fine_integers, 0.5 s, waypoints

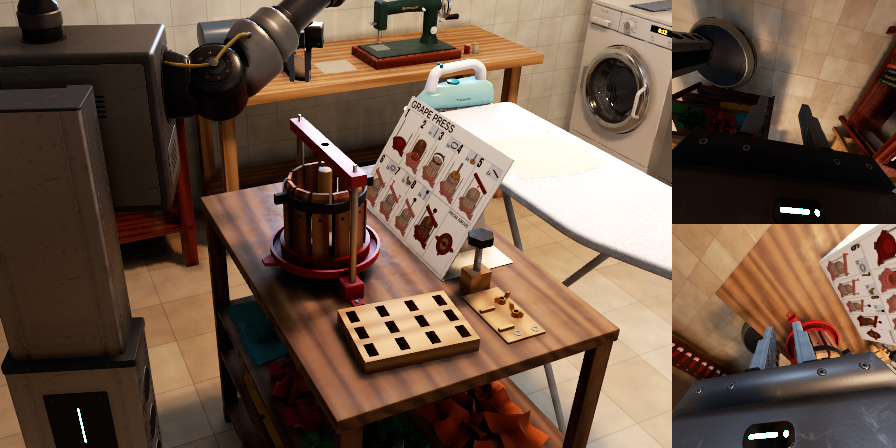R 508 -419 1152, 0 -1 -100, -14 -99 1, 25. L 448 315 1147, 0 0 -100, 96 29 0, 44. Base. Camera -1103 -338 1681, 86 -9 -50, -10 -100 1
50843,-41851,115213,31281,-2262,62,2467,44781,31516,114747,-18697,-25237,30,4372,0,0,0

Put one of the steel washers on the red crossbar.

51053,-42191,114955,31302,-2264,30,2467,45049,31226,114742,-18695,-25227,-5,4372,-8869,-549,1302
